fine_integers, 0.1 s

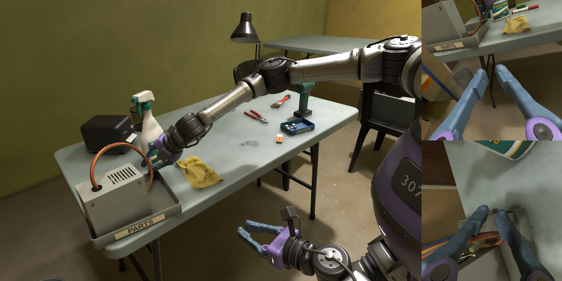R 749 -364 66, 71 -21 -67, -64 19 -74, 13. L 487 -80 30, 63 -75 -21, -77 -64 0, 14. Camera 582 389 548, -5 -88 -48, -99 9 -7
74899,-36440,6640,-14906,19990,-8920,1263,48654,-8026,3007,19029,-8857,15415,1361

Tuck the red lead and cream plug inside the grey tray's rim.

74598,-37488,6640,-14903,20001,-8924,1263,48652,-8037,3010,19031,-8860,15417,1361
